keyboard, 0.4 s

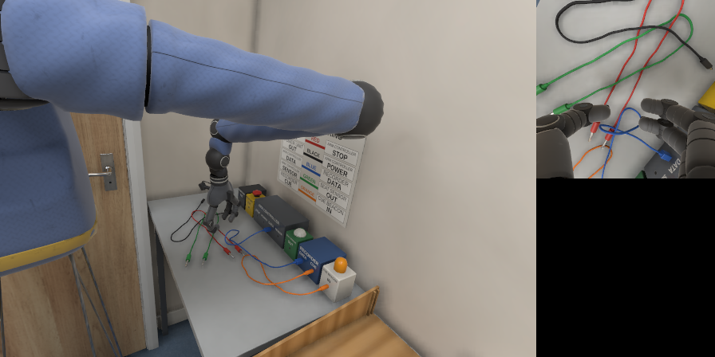R -118 548 880, 7 99 12, 48 -14 86, 42, tips 0 -34 159, 15 31 160, -15 31 160. Base. Camera 612, 3 37 93, 100 -9 0

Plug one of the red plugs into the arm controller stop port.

> d21 r11 s42 k2 e3 j1 x7 thumb 0 5 -1 index 0 -2 1 middle 0 -1 1
